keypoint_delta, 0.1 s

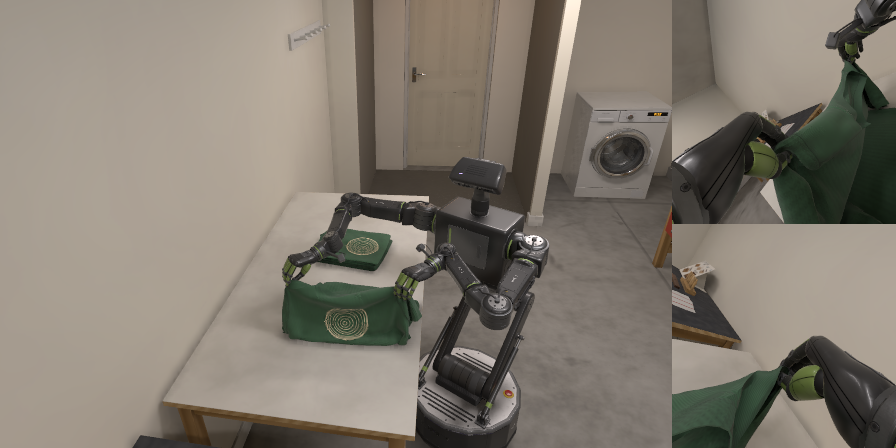R -224 983 1333, -51 79 -36, -65 -62 -44, 0, tips 18 50 121, 20 60 127, 4 50 123, -13 49 122, -27 51 109. L 165 1002 1265, -51 79 -34, 66 61 44, 0, tips 17 -47 121, 23 -59 127, 5 -55 125, -13 -49 122, -28 -51 109. Base. Camera 1201, -3 49 87, 100 6 0

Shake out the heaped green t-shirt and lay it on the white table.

R499519500501499499501500499t501524486i500474489m500496497r500501500 L499519500501499499501499499t503474485i496523489m500509496r500500500l500500500 B500500500
